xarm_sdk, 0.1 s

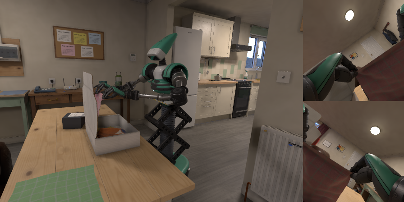R 596 -83 983, 85 13 -51, 50 7 86, 0, tips 12 41 124, 21 47 124, 3 46 125, -12 47 122, -28 86 110. L 592 123 982, 85 -12 -51, -51 7 -86, 0, tips 15 -42 124, 21 -50 125, 6 -46 125, -13 -47 121, -28 -49 109. Base. Camera 841 1266 1205, -47 -86 -21, -88 47 3
right.set_servo_cartesian([596.3, -82.7, 982.6, 120.4, 0.0, 98.3])
right.set_gripper_position(0)
right.move_thumb(12.3, 40.9, 123.7)
right.move_index(21.3, 46.6, 124.4)
right.move_middle(2.7, 46.3, 124.7)
right.move_ring(-12.3, 46.9, 122.0)
right.move_little(-27.7, 85.6, 109.7)
left.set_servo_cartesian([592.2, 122.7, 982.2, -120.7, 0.0, -98.1])
left.set_gripper_position(0)
left.move_thumb(15.4, -41.7, 123.9)
left.move_index(21.4, -49.6, 125.4)
left.move_middle(5.6, -45.6, 124.5)
left.move_ring(-12.9, -46.6, 121.2)
left.move_little(-27.7, -48.9, 109.3)
base.move(0.0, 0.0, 0.0)

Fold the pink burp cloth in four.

right.set_servo_cartesian([583.1, -82.9, 957.2, 120.4, 0.0, 98.3])
right.move_thumb(20.5, 76.9, 103.5)
right.move_index(18.1, 26.8, 113.8)
right.move_middle(5.3, 36.9, 119.4)
left.set_servo_cartesian([578.5, 121.9, 956.8, -120.7, 0.0, -98.1])
left.move_thumb(20.4, -77.1, 104.3)
left.move_index(18.3, -26.4, 113.4)
left.move_middle(4.8, -36.4, 118.7)
left.move_ring(-12.9, -46.4, 121.1)
base.move(0.0, 0.1, 0.0)
